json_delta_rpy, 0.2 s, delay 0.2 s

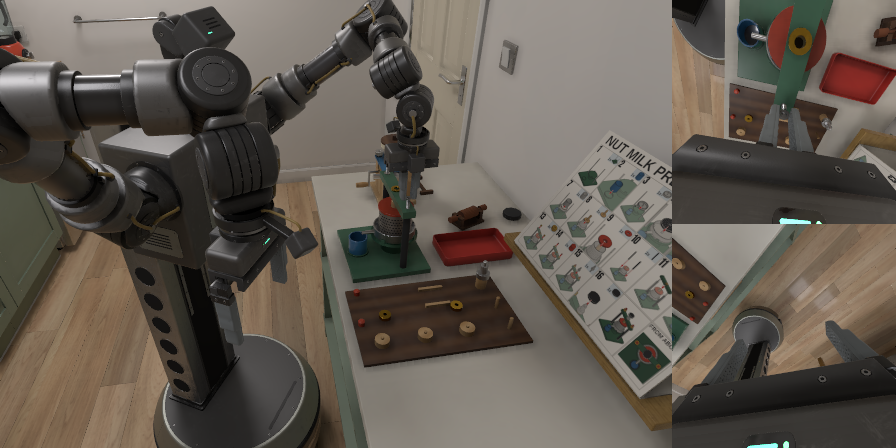R 423 -387 344, 0 0 -100, 0 -100 0, 110. L 503 142 234, 0 0 -100, 85 52 0, 14. Base. Camera 686 -755 768, -31 77 -56, 93 36 -2

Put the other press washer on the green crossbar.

{"left": {"position": {"x": 0.1, "y": -0.1, "z": -5.0}, "grip": 0.10}}
